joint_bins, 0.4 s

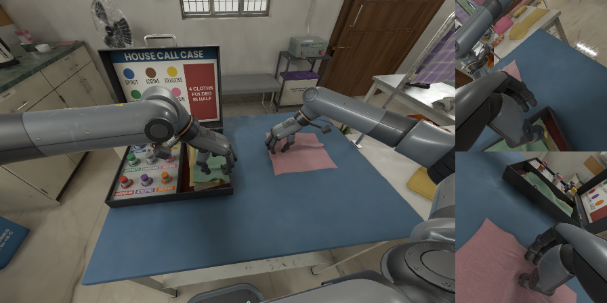R joints 46 77 -47 92 118 -70 -66, 558 -313 17, 0 -1 -100, 13 99 -1, 25, tips 18 27 124, 25 67 124, 6 69 124, -13 40 67. L joints 86 60 -73 126 106 -50 -12, 421 -45 125, -2 1 -100, 5 100 1, 34, tips 17 -22 123, 26 -71 125, 6 -72 125, -13 -40 67. Torso joints 542. Base. Head -11 46. Camera 129 -16 498, 68 -14 -72, -20 -98 0

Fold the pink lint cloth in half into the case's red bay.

127 128 128 136 126 133 134 60 127 127 128 128 129 129 128 128 128 128 128 128 128 128 128 128 128 128 128 90 128 128 128 128 128 128 128 128 128 128 128 128 128 128 128 128 128 128
